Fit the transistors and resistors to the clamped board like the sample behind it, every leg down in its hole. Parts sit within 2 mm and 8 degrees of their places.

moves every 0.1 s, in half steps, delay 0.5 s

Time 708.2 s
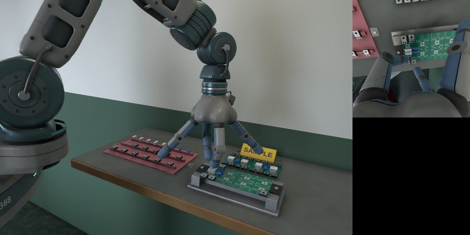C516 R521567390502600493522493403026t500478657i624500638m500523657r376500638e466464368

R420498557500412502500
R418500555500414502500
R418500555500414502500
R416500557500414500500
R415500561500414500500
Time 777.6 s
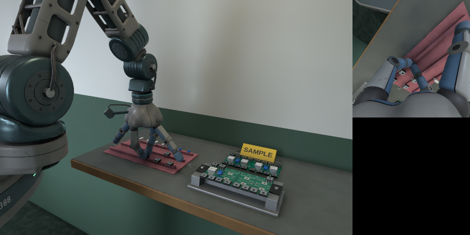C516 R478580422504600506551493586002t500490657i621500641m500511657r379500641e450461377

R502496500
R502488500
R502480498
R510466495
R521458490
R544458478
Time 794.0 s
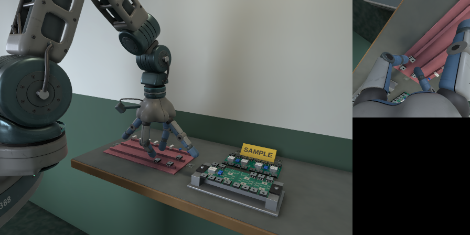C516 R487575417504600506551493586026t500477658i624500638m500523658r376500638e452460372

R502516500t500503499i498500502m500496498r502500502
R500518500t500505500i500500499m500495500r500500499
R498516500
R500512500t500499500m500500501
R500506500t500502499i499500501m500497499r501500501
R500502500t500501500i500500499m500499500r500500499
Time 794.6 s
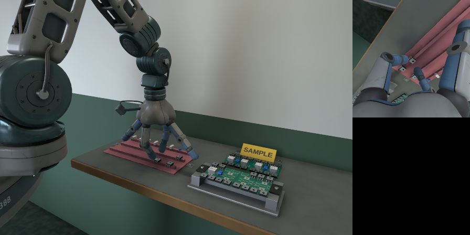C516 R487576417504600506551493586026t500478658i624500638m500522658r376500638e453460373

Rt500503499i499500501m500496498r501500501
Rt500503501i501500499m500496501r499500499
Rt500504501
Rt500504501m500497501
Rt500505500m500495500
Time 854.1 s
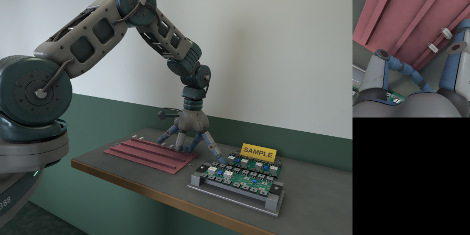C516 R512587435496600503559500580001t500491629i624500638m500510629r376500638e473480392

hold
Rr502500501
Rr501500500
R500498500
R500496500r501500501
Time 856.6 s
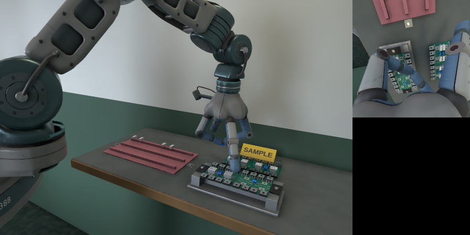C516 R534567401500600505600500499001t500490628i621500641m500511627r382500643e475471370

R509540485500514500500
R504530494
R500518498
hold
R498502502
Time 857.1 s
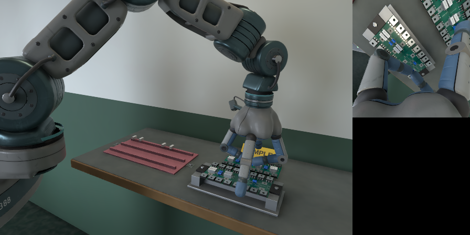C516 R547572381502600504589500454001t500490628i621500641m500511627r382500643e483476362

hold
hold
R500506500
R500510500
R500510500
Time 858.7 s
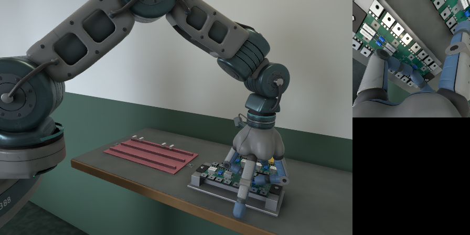C516 R548582379502600504586500449001t500490628i621500641m500511627r382500643e486480362

Rt500494500m500506500
Rt500495500i501500499m500504500r497500498
Ri502500498r496500496
Rr496500496
Ri502500498r497500497
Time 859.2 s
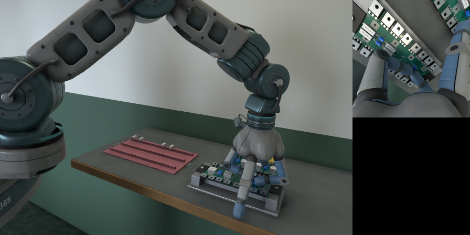C516 R548582379502600504586500449002t500490627i621500641m500511628r382500643e486480362

Rr498500498
hold
R500494500r499500499
R500486500
R500474500
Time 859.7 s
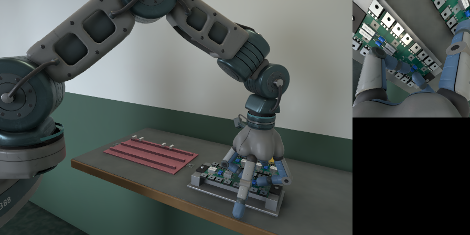C516 R548582379502600504586500449012t500484627i623500639m500516628r378500640e486480362

R498462500
R494456504
R491456509
R491464509
R493476509
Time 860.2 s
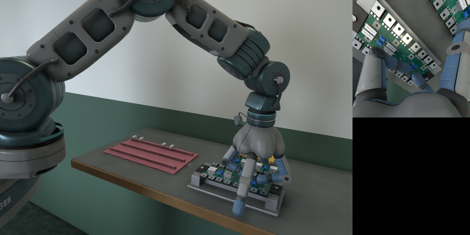C516 R548580379502600504586500449012t500484627i624500639m500516628r376500638e486479362

R494488504
R498496502
hold
hold
Rm500501500
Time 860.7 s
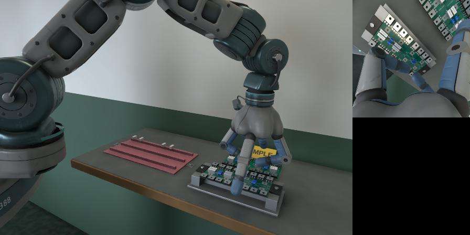C516 R546570380502600504586500449012t500484627i624500639m500516628r376500638e481474362

Rt500492511m500508511
Rt500471527m500531527
Rt500445531m500559531
Rt500436517m500563519
Rm500551504
hold
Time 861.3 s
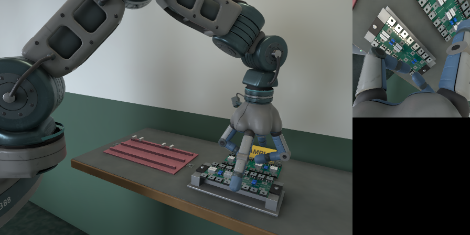C516 R545569381502600504586500449013t500484628i624500639m500516628r376500638e481474362

Rt500491498
Rt500495499
Rt500503500m500495500
R498494502t500512500m500489500
R496490504m500489500
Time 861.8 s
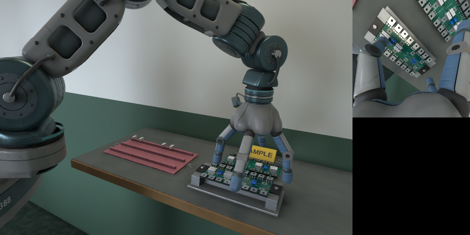C516 R546569381502600504586500449154t500413659i624500639m500586659r376500638e481474362

R483492515500498500500t500510499m500490499
R470496530500494500500t500511499m500490499
R456498546500488500500t500511500m500489500
R446498554500480500500t500512500m500488500
R435500563498472500500t500513500m500488500
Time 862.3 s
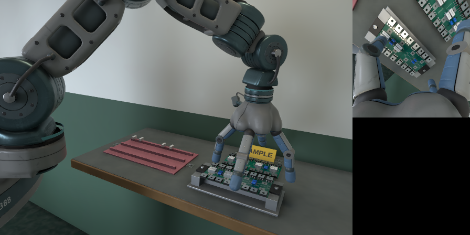C516 R545568381502600504586500449150t500416658i624500639m500585658r376500638e481474362

R428500572498466500500t500512500m500489500e464482525
R424500576498460502500t500512500m500489500
R424500574500458502500t500512500m500488500
R422500577500454502500t500512500m500488500
R422500579498452500500t500512500m500488500
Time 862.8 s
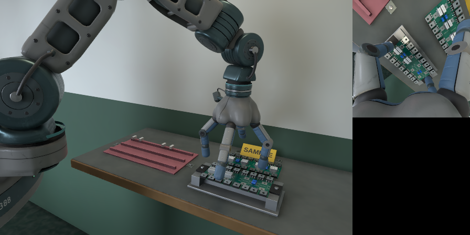C516 R535567392502600504591500459117t500433657i624500639m500569658r376500638e475469366

R424498576498450500500t500512500m500488500
R424500576498450500500t500512500m500488500
R426500576498450500500t500512500m500487500
R424500576498448502500t500512500m500487500
R424500576500450502500t500511500m500487500
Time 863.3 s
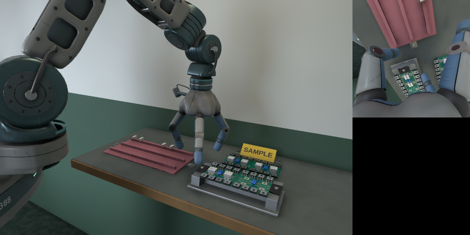C516 R514567412500600503600500497080t500453658i624500639m500552658r376500638e465465373

R424500576500452500500t500505500m500487500
R424500576500454500500t500502499m500497499
R424500576500456500500t500504499i499500501m500496498r503500503
R426500574500458500500t500502500i500500499m500497499r500500501
R426502572500462498500t500502500i499500501m500495499r503500503
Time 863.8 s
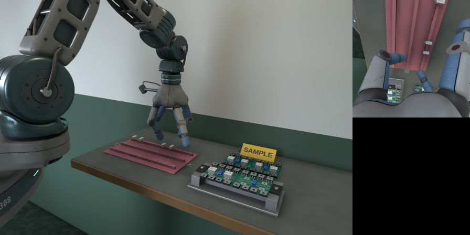C516 R494567433499600501590500543043t500472658i624500639m500534658r376500638e456464384

R435508565500470498500i497500503m500497500
R446514554500478500500t500499500i501500499m500499501r499500499
R461522539500484500500t500502500i499500501m500499500r499500499
R474526526500490500500t500499500i502500498m500501500r497500497
R487524513500494500500m500500501
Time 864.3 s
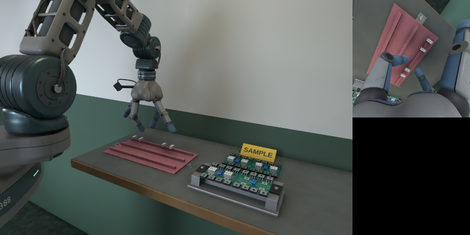C516 R474567453500600500565500576028t500478657i623500639m500524657r377500639e448465396

R496518504
R500508500
hold
hold
R500508498t500503500m500497499
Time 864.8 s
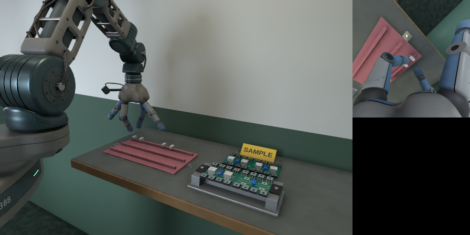C516 R462573465500600499552500586025t500478657i623500639m500522657r377500639e443469406

R500516498t500501499i499500501m500496498r502500502
R500520500t500503501i500500499m500494500r500500501
R502516500t500504500m500496500
R502510500i501500499
R500506500t500502499i500500501m500497499
Rm500497499r502500502
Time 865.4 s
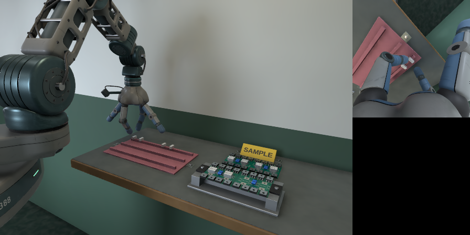C516 R462575465500600500551500586026t500478657i624500638m500522658r376500638e443470408

Rt500501500i499500501m500498499r501500500
Ri498500502r502500501
Rt500503501i501500499m500497501r499500499
Rt500503501
Rt500504500m500497501
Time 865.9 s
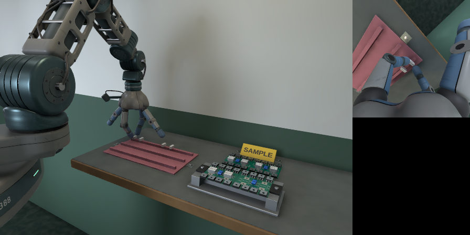C516 R463579465500600500551500586015t500482657i624500638m500517657r376500638e444471410

Rt500505500m500495500
Rt500505500m500495500
Rt500505500m500495500
Rt500505500m500496500
Rt500502499i499500501m500497498r502500502
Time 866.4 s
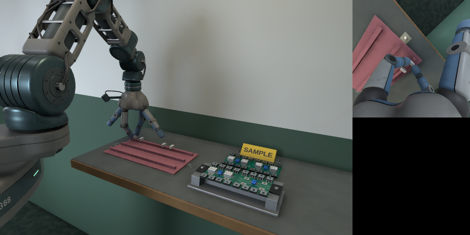C516 R462579465500600500551500586009t500485658i623500639m500513657r377500639e444471410

Ri498500502r504500504
Ri497500503
Ri497500503
hold
hold
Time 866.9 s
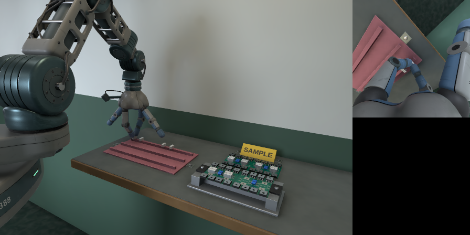C516 R462578465500600500551500586000t500490658i624500638m500509658r376500638e444471409

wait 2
R500498500
R500496500
R502488500
R502478498
R509468489500504500500
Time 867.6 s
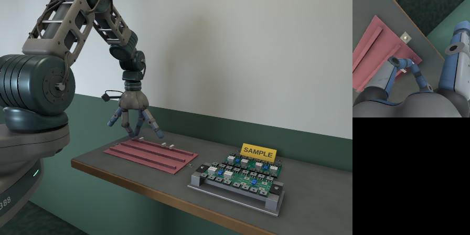C516 R462578465500600500551500586000t500490658i620500642m500509658r380500642e444471409

R520460478500508500500
R541462463500514500500
R558470447500522500500
R573482432500530500500
R580490423500534500500
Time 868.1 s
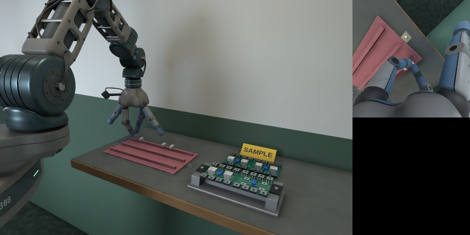C516 R463575465500600500551500586000t500490658i620500642m500509658r380500642e444470408

R584498421500540502500
R584500421500544500500
R584500421498546500500
R584498421500546500500
R584500421500548500500
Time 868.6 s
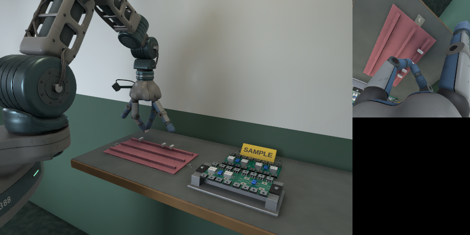C516 R477568451500600500567500574000t500490658i620500642m500509658r380500642e448466397

R584500421500550500500
R582500423498550498500
R584500421498550498500
R584500421500550500500
R584500421500548500500
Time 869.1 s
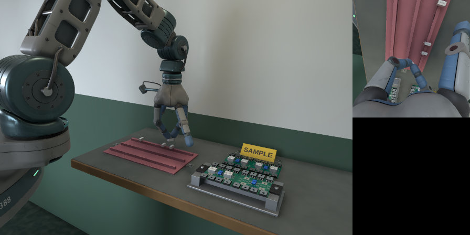C516 R499567430500600500591500541000t500490658i620500642m500509658r380500642e457465385

R584500421500546498500
R584500421500544498500
R582500421500540500500
R580502423500536500500
R573502434500528498500
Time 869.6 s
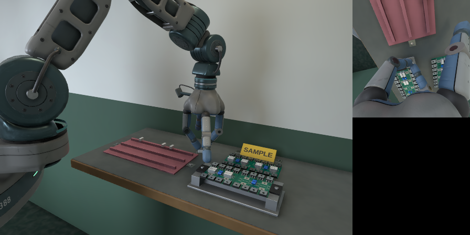C516 R522567409499600500600501495000t500490658i620500642m500509658r380500642e467467377

R562504443500522498500
R548506454500516498500
R537510465500510498500
R520512480500506498500
R509512493
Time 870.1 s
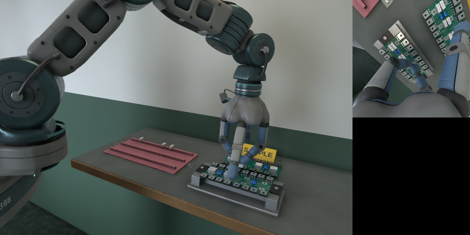C516 R541567390499600500592501461000t500490658i620500642m500509658r380500642e479474368

hold
hold
hold
R500506500
R500510500
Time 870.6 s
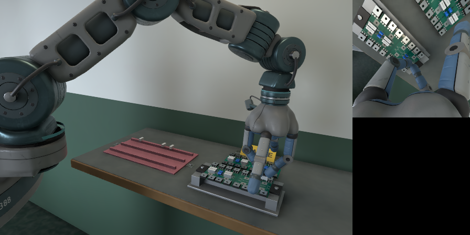C516 R553570379500600500586500449000t500490658i620500642m500509658r380500642e487481363

R500510498
R500508500
R500506500
R500504500
hold
hold
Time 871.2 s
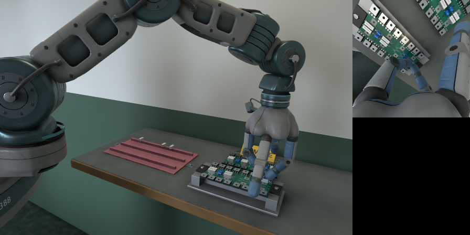C516 R554571379500600500586500449000t500490658i620500642m500509658r380500642e487481364

R500504500
Ri499500501
R500504500t500500499i500500499m500499499r499500499
Rt500496499i503500498m500503499r497500498
Rt500494500i504500496m500507500r496500496
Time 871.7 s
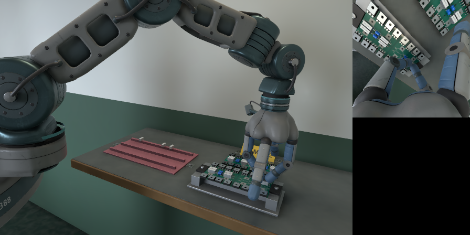C516 R554573378500600500586500449000t500490658i620500642m500509658r380500642e488482364

hold
hold
hold
hold
R500498500
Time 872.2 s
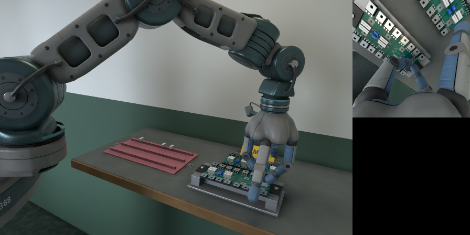C516 R554574378500600500586500449001t500489657i620500641m500509657r379500641e488482364

R498492500
R496484502
R489478511500498502500
R476476524500494500500t500494500m500506500
R459480539500488500500
R444484553500480500500t500495500
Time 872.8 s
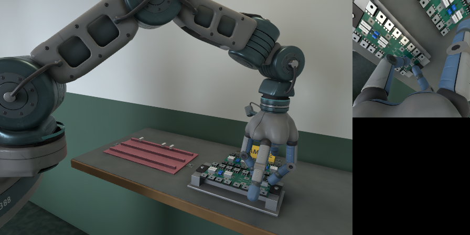C516 R554574378500600500586500449013t500484658i624500638m500516658r376500638e488482364

R435492565500472500500m500503500
R426496572500466500500
R422498575498460502500
R422500575498458502500e462480525
R422500577500454502500
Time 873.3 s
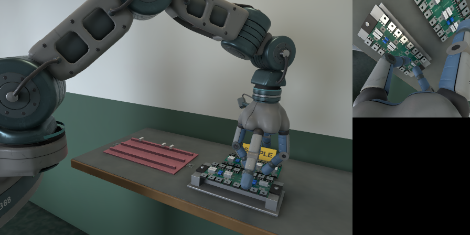C516 R549569383500600500588500453021t500480658i624500638m500520658r376500638e483477365

R422500575502452502500
R422500577500450500500
R422500577500450500500
R422500577500450502500
R422498575500450502500
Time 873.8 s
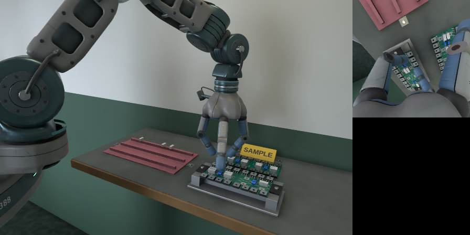C516 R529567402500600499599499484026t500478658i624500638m500523658r376500638e472469373

R422500575500450500500
R422500577500450500500
R422500575500452502500
R422500577500456502500
R424500574500460500500
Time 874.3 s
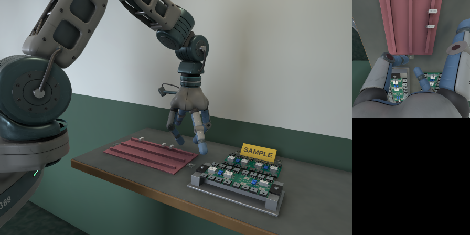C516 R508567423500600500596500529026t500478658i624500638m500523658r376500638e462466381

R426502572500464500500
R433508566500470500500
R444514555502478500500
R459522539502484500500
R474526524500488502500
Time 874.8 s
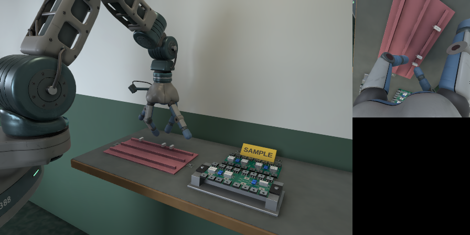C516 R490567441500600500576500565026t500478658i624500638m500523658r376500638e453465391

R487524513
R496518504
hold
hold
R500500498
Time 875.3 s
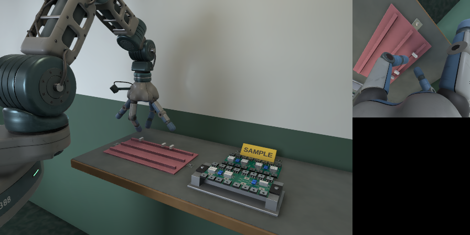C516 R471570459501600500554500584026t500478658i624500638m500523658r376500638e447468402

hold
R500502500t500501500m500499500
R500508500t500503499i499500501m500496499r501500501
R500516500t500505500i500500499m500495500r500500499
R500518498m500495500r500500499
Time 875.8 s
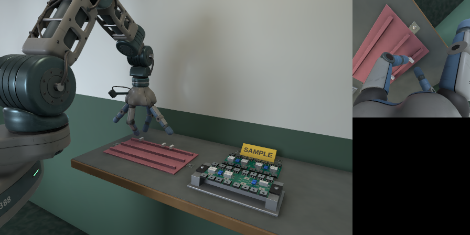C516 R469574461500600500551500586026t500478658i624500638m500523658r376500638e447470405

R502516498t500502499i499500501m500497499r501500501
R502510500t500502499i498500502m500497499r502500502
R500506500t500502499i500500501r500500501
Ri497500502r503500502
Ri496500503m500499500r504500503
R500500500i495500504r505500504
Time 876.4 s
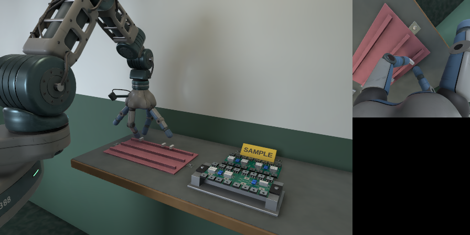C516 R469577461500600500551501586017t500482658i623500638m500518657r377500638e447471406

Rt500503501i504500497m500497501r496500497
hold
Rt500503501m500497501
Rt500504500m500496500
Rt500505500m500495500
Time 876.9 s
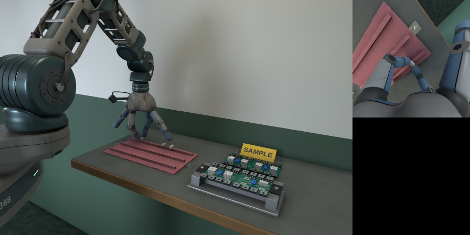C516 R469579461500600500551500586012t500485656i620500641m500515656r379500641e448471407

Rt500505500m500495500
Rt500504500m500495500
Rt500502498i498500501m500497498r502500501
Ri497500503r503500503
Ri496500504r504500504
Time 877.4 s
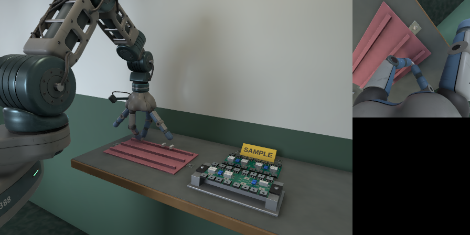C516 R469579461500600500551500586005t500488658i624500638m500512658r376500638e448471407

Rt500502499i494500505r506500505
Ri497500503r503500503
hold
Ri498500501r502500501
R500500500i500500499r500500499
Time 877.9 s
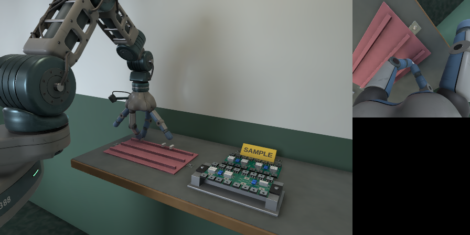C516 R469578461500600500551500586000t500491658i623500639m500510658r377500639e448471406

Ri499500500r501500500
R500498500i499500501r502500501
R500492500
R502484500
R506474496
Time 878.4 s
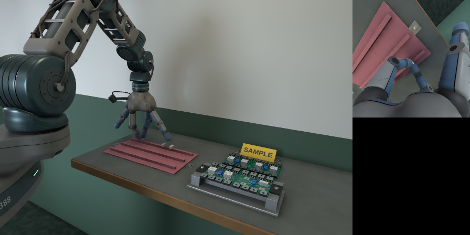C516 R469579461500600500551500586000t500491657i618500644m500510657r382500644e448471407

R513464487500506500500
R526460472500512500500
R542464454500518500500
R559474441500526500500
R571486430500532500500
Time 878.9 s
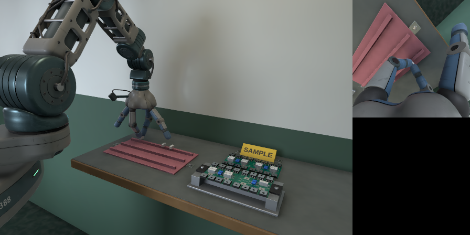C516 R470576461500600500551500586000t500491657i617500644m500510657r384500644e448470406

R574494424500536500500
R576498422500542500500
R576500424498544500500
R576502424498546500500
R576500424500548500500
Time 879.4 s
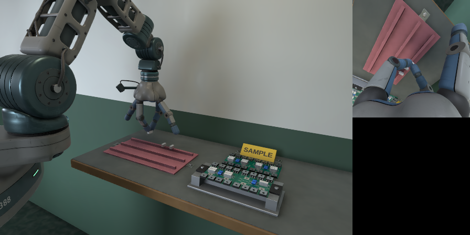C516 R480568450500600500565500576000t500491657i616500645m500510657r384500644e450466396

R576500422500550498500
R576500422500550498500
R576500424500550500500
R576500422500550500500
R576500424500548498500
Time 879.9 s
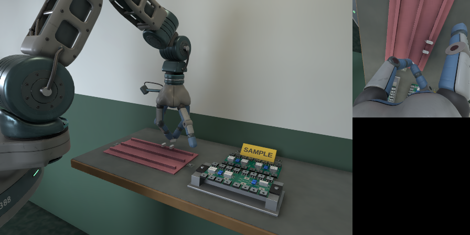C516 R501567429500600500589500545000t500491657i616500645m500510657r384500644e458465385

R576500424500546498500
R576500424500544500500
R578500423500542500500
R576500424500540500500
R568500428500534498500
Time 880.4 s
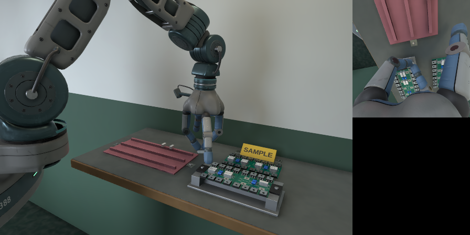C516 R521567408500600500600500500000t500491657i616500645m500510657r384500644e467467376

R561502437500526498500
R550506452498518498500
R539510463498512500500
R526510474500508500500
R513512485
